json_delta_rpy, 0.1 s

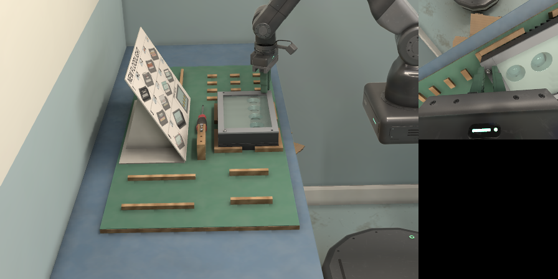R 477 -137 87, -1 0 -100, 40 92 0, 14. Base. Camera 618 1711 932, 2 -87 -49, -100 -1 -3

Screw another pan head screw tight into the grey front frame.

{"arm": {"position": {"x": -0.2, "y": 0.0, "z": -1.0}, "rotation": {"roll": -0.1, "pitch": 0.1, "yaw": 0.6}, "grip": 0.00}}
